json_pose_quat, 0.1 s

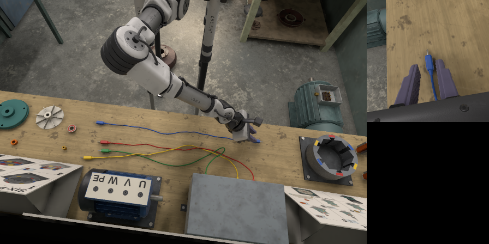R 571 369 56, -3 69 -72, 100 3 -1, 25. Camera 966 106 854, -46 -2 -89, -12 99 4
{"arm": {"position": [0.571, 0.369, 0.056], "rotation": [0.270, -0.649, -0.664, -0.257], "gripper": 0.025}}

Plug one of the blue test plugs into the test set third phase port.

{"arm": {"position": [0.570, 0.384, 0.040], "rotation": [0.269, -0.650, -0.662, -0.258]}}
